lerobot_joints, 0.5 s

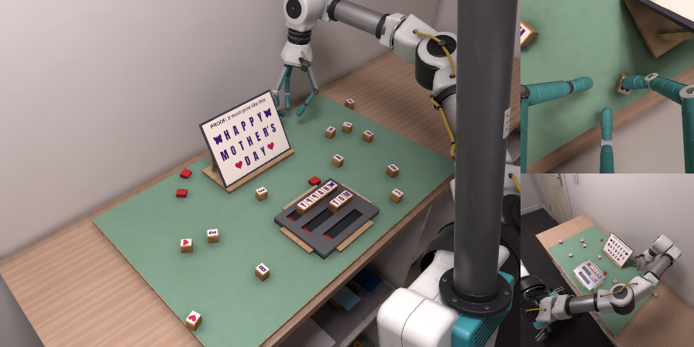R joints 134 41 -125 49 -58 92 155, 742 -357 67, 0 11 -99, 89 46 4, 40, tips 0 -26 199, 23 13 199, -23 13 200. Torso joints 152. Base. Camera 17 447 780, 54 -52 -66, -69 -72 0
{"j1.pos": 134.1, "j2.pos": 40.6, "j3.pos": -124.7, "j4.pos": 48.6, "j5.pos": -58.4, "j6.pos": 92.4, "j7.pos": 155.1, "grip.pos": 23, "thumb_x.pos": 0.0, "thumb_y.pos": -26.3, "thumb_z.pos": 199.3, "index_x.pos": 22.9, "index_y.pos": 13.4, "index_z.pos": 199.4, "middle_x.pos": -23.2, "middle_y.pos": 12.7, "middle_z.pos": 199.6, "t1.pos": 151.9, "forward.pos": 0.0, "left.pos": 0.0, "turn_left.pos": 0.0}

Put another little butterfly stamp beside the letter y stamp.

{"j1.pos": 132.4, "j2.pos": 38.2, "j3.pos": -124.1, "j4.pos": 47.6, "j5.pos": -58.0, "j6.pos": 91.0, "j7.pos": 156.4, "grip.pos": 23, "thumb_x.pos": 0.0, "thumb_y.pos": -26.3, "thumb_z.pos": 199.2, "index_x.pos": 22.4, "index_y.pos": 13.3, "index_z.pos": 199.4, "middle_x.pos": -23.1, "middle_y.pos": 12.6, "middle_z.pos": 199.6, "t1.pos": 151.9, "forward.pos": 0.0, "left.pos": 0.0, "turn_left.pos": 0.0}
